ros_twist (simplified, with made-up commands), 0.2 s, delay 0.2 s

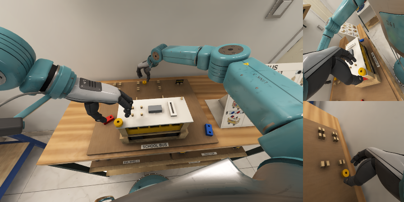R 693 -129 70, 2 2 -100, 86 51 3, 52, tips 15 13 124, 24 80 126, 6 80 125. L 337 38 224, 1 -2 -100, -10 99 -2, 52, tips 15 -14 124, 24 -80 125, 6 -81 125. Base. Head -16 50. Camera 151 -22 485, 62 -18 -77, -28 -96 0

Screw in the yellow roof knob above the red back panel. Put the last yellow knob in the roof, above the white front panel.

right_twist: {linear: {x: -0.002, y: -0.001, z: -0.061}, angular: {x: 0.00, y: 0.00, z: 0.00}}
right_gripper: {position: 0.037}
right_thumb: {thumb_x: 0.000, thumb_y: 0.009, thumb_z: 0.000}
right_index: {index_x: 0.000, index_y: -0.023, index_z: 0.000}
right_middle: {middle_x: 0.000, middle_y: -0.018, middle_z: 0.000}
left_twist: {linear: {x: -0.001, y: 0.004, z: -0.064}, angular: {x: -0.04, y: 0.02, z: 0.00}}
left_gripper: {position: 0.037}
left_thumb: {thumb_x: 0.000, thumb_y: -0.009, thumb_z: 0.000}
left_index: {index_x: 0.000, index_y: 0.017, index_z: 0.000}
left_middle: {middle_x: 0.000, middle_y: 0.018, middle_z: 0.000}
cmd_vel: {linear: {x: 0.000, y: 0.000}, angular: {z: 0.00}}
head: {pan: 0.00, tilt: 0.00}
